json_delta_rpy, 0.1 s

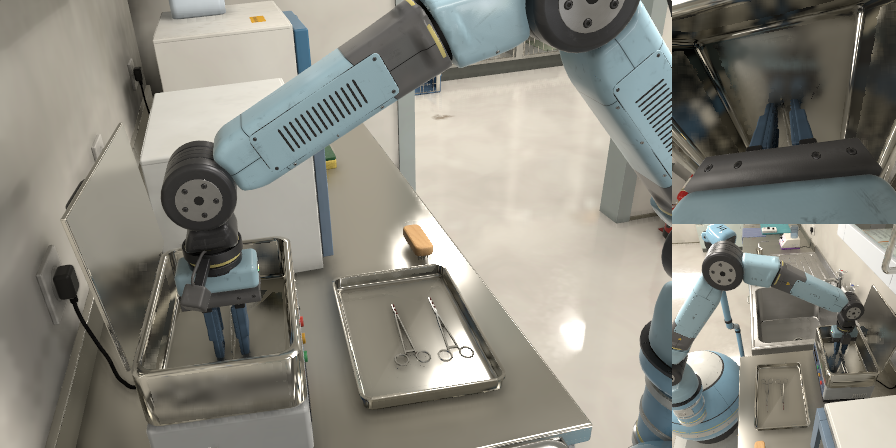R 181 710 126, 0 0 -100, 7 100 0, 20. Camera -457 665 623, 87 -14 -48, -20 -98 -7

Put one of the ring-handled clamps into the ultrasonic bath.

{"arm": {"position": {"x": 0.2, "y": -0.9, "z": 6.7}}}
